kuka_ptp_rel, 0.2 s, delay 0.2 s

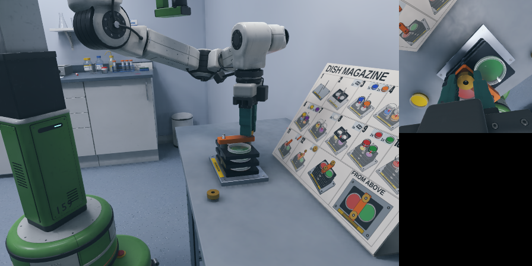R joints -78 70 83 117 -75 -105 -38, 681 125 113, 0 0 -100, 4 -100 0, 27. Torso joints 403. Base. Camera 922 -524 333, -49 81 -31, 86 50 -4

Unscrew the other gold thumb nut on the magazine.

PTP_REL {A1 -0.07, A2 1.03, A3 0.70, A4 0.01, A5 -0.65, A6 1.04, A7 -24.30}
GRIP(16.6)
